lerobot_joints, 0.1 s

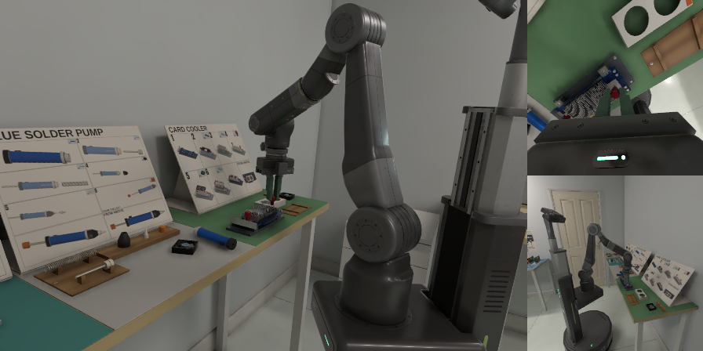R joints 53 25 96 0 60 -169, 261 -375 77, 0 0 -100, -90 -44 0, 15. Torso joints 353. Base. Camera 382 706 360, -8 -98 -20, -100 6 8
{"j1.pos": 52.8, "j2.pos": 24.5, "j3.pos": 95.7, "j4.pos": -0.2, "j5.pos": 59.6, "j6.pos": -168.8, "grip.pos": 13, "t1.pos": 352.9, "forward.pos": 0.0, "left.pos": 0.0, "turn_left.pos": 0.0}

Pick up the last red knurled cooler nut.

{"j1.pos": 52.8, "j2.pos": 24.7, "j3.pos": 95.8, "j4.pos": -0.2, "j5.pos": 59.4, "j6.pos": -168.7, "grip.pos": 0, "t1.pos": 352.9, "forward.pos": 0.0, "left.pos": 0.0, "turn_left.pos": 0.0}
